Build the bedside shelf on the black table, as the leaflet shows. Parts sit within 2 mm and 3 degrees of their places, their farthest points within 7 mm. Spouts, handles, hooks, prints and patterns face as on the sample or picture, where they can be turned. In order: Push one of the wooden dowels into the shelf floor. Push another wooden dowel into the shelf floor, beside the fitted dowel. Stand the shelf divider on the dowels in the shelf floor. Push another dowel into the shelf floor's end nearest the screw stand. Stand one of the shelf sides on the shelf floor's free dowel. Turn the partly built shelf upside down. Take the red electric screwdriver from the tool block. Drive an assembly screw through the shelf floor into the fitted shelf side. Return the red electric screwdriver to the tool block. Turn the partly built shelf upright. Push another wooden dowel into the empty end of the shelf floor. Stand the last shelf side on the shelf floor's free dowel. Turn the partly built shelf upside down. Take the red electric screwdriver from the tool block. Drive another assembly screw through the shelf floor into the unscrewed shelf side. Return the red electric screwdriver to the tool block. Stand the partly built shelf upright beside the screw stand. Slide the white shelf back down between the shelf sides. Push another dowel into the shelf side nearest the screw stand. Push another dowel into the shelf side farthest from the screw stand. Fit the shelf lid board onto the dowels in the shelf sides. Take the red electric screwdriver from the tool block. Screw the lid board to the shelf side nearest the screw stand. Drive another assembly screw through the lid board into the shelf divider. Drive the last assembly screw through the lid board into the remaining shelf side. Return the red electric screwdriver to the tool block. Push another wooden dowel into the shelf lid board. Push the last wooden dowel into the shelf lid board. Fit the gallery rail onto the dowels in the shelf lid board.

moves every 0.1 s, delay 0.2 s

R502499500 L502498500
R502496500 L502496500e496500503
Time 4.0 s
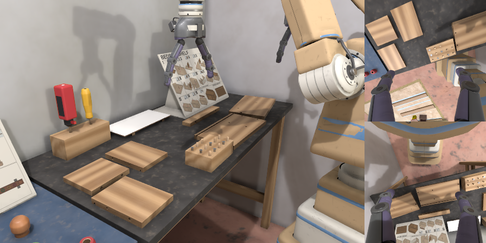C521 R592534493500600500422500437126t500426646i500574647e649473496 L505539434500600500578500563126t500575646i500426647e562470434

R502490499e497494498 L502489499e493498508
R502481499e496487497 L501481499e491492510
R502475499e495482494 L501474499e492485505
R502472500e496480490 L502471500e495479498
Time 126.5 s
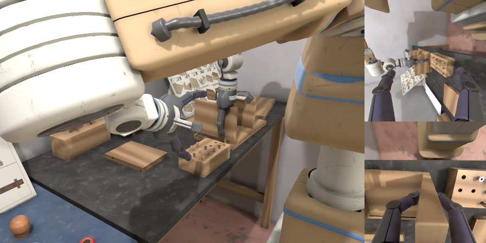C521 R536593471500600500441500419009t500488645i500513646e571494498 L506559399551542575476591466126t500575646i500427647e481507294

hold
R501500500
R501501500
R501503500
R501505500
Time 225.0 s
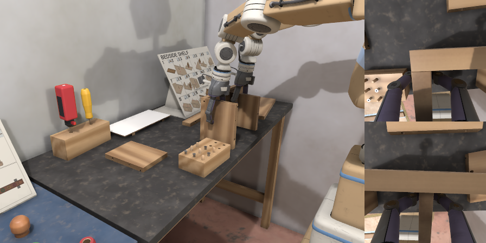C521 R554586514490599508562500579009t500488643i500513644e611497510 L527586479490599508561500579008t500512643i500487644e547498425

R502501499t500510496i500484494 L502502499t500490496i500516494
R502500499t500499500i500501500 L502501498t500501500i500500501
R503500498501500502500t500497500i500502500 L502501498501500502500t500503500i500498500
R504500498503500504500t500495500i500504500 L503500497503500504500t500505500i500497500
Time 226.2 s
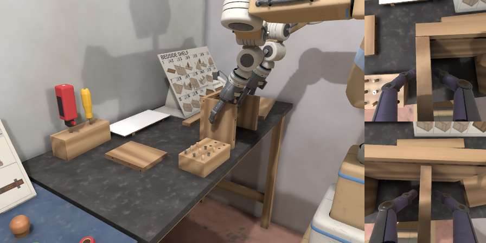C521 R557583512461587531562500579034t500475646i500525647e619496523 L530583476461587531561500579033t500525646i500475647e534497414

R507500495512500516500 L506500495512500516500
R505502496513500515500 L505502496512500516500
R503504497513500515500 L503504497512500516500
R502505498513500516500 L502505498512500516500
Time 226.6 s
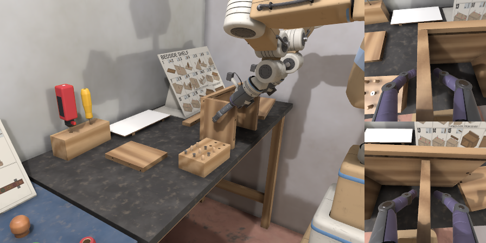C521 R559582511443569544561500579034t500474646i500525647e617502520 L532582475443569544561500579033t500525646i500475647e537502416

R500506500513500516500 L500506500512500516500
R497507501512500516500e502537486 L499507502513500516500e516538501
R496507503512500516500e504531489 L497507504513500516500e513535496
R496507504513500515500e501523485 L495507504512500516500e513526498
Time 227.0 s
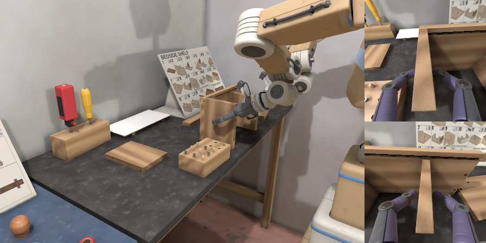C521 R558585511430546554561500579034t500474646i500525647e616515513 L531585475430546555562500579033t500525646i500475647e545515419

R495504505512500514500 L493504504511500515500e515513504
R494503504510500513500t500506500i500495500 L494503503510500513500t500495500i500505500
R495501503507500510500 L495502503508500509500
R497500502505500507500t500506500i500495500 L497500502505500506500t500495500i500505500
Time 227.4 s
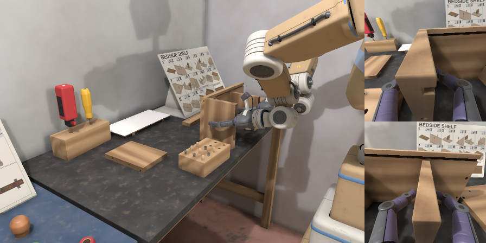C521 R555587514423519560561500579030t500477646i500523647e616523505 L528587478422519560561500579029t500523646i500477647e551524419

Rt500506500i500495500 L499499501502500503500t500495500i500505500
R501499500501500501500t500506500i500495500 L501499500501500501500t500495500i500505500
Rt500506500i500495500 Lt500495500i500505500
Rt500503500i500495500 L501498499t500495500i500505500
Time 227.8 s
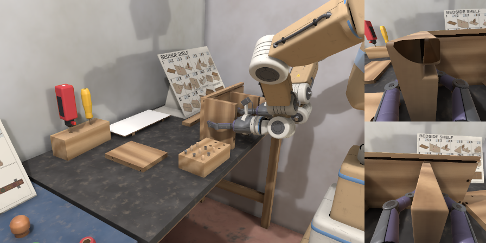C521 R554587514422514561561500579018t500484646i500518647e616526502 L527588479422514560561500579019t500518646i500482647e554526420

Rt500500499i500495500 Lt500495500i500505500
Ri500497500 Lt500499500i500502500
Rt500518492i500477489 Lt500484492i500524488
R501498500t500533482i500459472 Lt500470481i500543470
Rt500542470i500449454 Lt500461471i500552453
